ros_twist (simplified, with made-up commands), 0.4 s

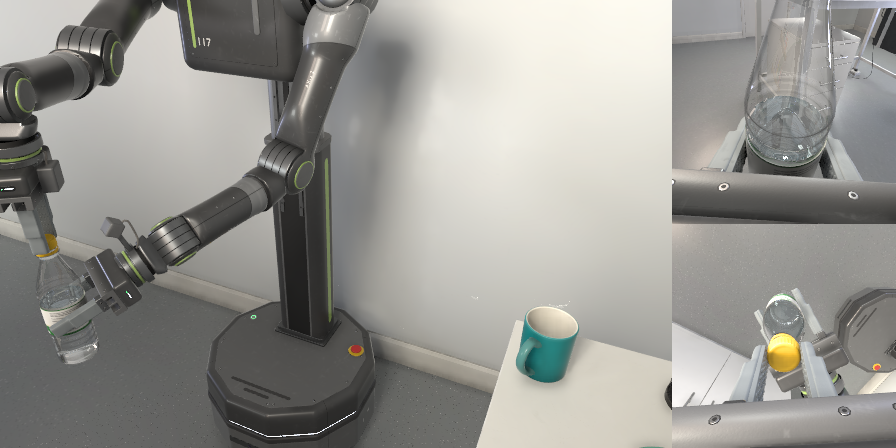R 677 27 254, 1 0 -100, -82 -57 -1, 30. L 691 19 118, 82 -48 -31, -50 -86 0, 56. Camera 1107 704 673, -77 -38 -51, -43 90 -1

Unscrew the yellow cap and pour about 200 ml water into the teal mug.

right_twist: {linear: {x: 0.002, y: 0.001, z: 0.001}, angular: {x: 0.01, y: 0.00, z: 0.28}}
right_gripper: {position: 0.000}
left_twist: {linear: {x: 0.000, y: 0.000, z: 0.000}, angular: {x: 0.00, y: 0.00, z: 0.00}}
left_gripper: {position: 0.051}
